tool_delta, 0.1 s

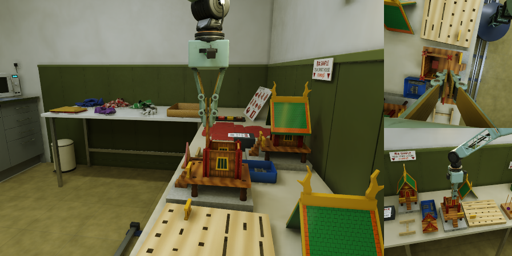R 52 158 779, 0 100 0, -99 0 15, 4. Camera 427, 0 23 97, 100 0 0

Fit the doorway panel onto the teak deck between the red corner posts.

R500500505500500500496
